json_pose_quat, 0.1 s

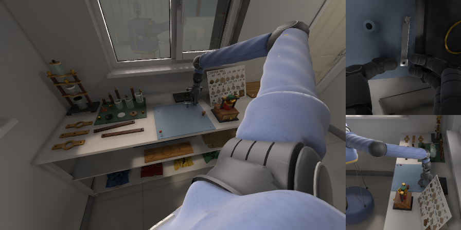R 654 -765 21, 6 -3 -100, 82 -57 7, 23, tips 0 -23 158, 15 22 160, -15 22 160. Base. Camera 119 -64 627, 57 -48 -66, -65 -76 0
{"arm": {"position": [0.654, -0.765, 0.021], "rotation": [0.028, 0.886, 0.463, 0.019], "gripper": 0.023, "thumb": [0.000, -0.023, 0.158], "index": [0.015, 0.022, 0.160], "middle": [-0.015, 0.022, 0.160]}, "base": [0.000, 0.000, 0.000]}

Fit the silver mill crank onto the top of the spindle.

{"arm": {"position": [0.654, -0.765, 0.015], "thumb": [0.000, -0.023, 0.159]}}
